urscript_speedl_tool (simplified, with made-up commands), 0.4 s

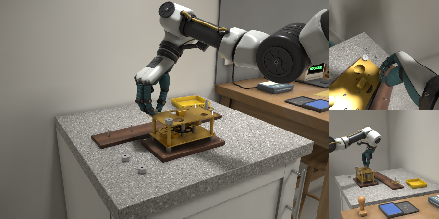R -26 251 737, 1 100 -1, -77 0 -64, 14, tips 13 32 124, 24 61 125, 7 61 126, -10 42 56, -22 42 51. Base. Camera 1227, 0 32 95, 100 0 0

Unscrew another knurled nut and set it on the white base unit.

speedl(in_tool([0.005, -0.001, -0.002, 0.00, 0.00, 1.73]), a=5)
rq_move(204)
set_thumb([0.000, -0.006, 0.000])
set_index([0.000, 0.008, 0.001])
set_middle([0.000, 0.005, 0.000])
set_ring([0.000, 0.000, 0.000])
set_little([0.000, 0.000, 0.000])
set_base([0.000, 0.000, 0.000])
